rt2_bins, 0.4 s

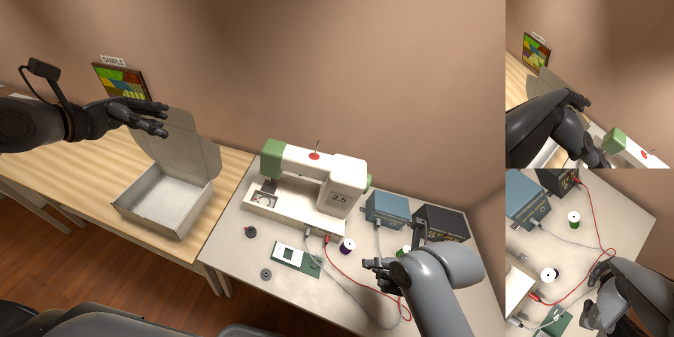R 362 -259 135, 21 63 -75, -11 -75 -66, 12, tips 17 26 108, 26 67 109, 6 44 75, -13 40 67. L 454 289 476, 40 -79 -47, -84 -52 15, 96, tips 17 13 122, 29 -106 123, 6 -107 125, -18 -107 121. Base. Camera 128 17 722, 67 14 -73, 21 -98 0

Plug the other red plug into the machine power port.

0 127 127 129 128 128 128 222 128 128 128 128 128 128 128 128 128 128 128 128 128 128 128 128 128 128 0 128 128 128 128 128 128 128 128 128 128 128 128 128 128 128
